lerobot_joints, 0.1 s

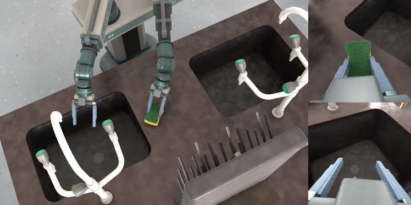R joints 40 4 11 0 -43 0, 502 -550 57, 56 -47 -68, -65 -76 0, 80. L joints -31 82 91 20 -53 -30, 632 -255 41, 38 -54 -75, -82 -58 0, 45. Torso joints 581. Camera 1184 -537 1438, -38 20 -90, 54 84 -5
{"right_j1.pos": 39.9, "right_j2.pos": 3.8, "right_j3.pos": 11.3, "right_j4.pos": -0.3, "right_j5.pos": -43.0, "right_j6.pos": 0.3, "right_grip.pos": 100, "left_j1.pos": -31.0, "left_j2.pos": 82.3, "left_j3.pos": 90.6, "left_j4.pos": 19.8, "left_j5.pos": -52.8, "left_j6.pos": -30.4, "left_grip.pos": 56, "t1.pos": 580.9}

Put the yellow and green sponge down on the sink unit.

{"right_j1.pos": 39.9, "right_j2.pos": 3.9, "right_j3.pos": 11.4, "right_j4.pos": -0.3, "right_j5.pos": -43.0, "right_j6.pos": 0.4, "right_grip.pos": 100, "left_j1.pos": -29.1, "left_j2.pos": 71.5, "left_j3.pos": 79.8, "left_j4.pos": 27.3, "left_j5.pos": -53.9, "left_j6.pos": -41.2, "left_grip.pos": 55, "t1.pos": 581.0}
